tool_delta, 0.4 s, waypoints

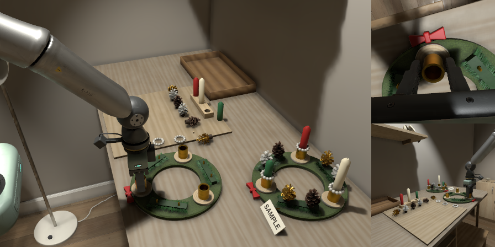R -131 638 641, -1 100 0, -17 0 99, 37. Camera 1572, -1 57 82, 100 1 0

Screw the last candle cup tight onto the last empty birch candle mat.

R500501500500500500497
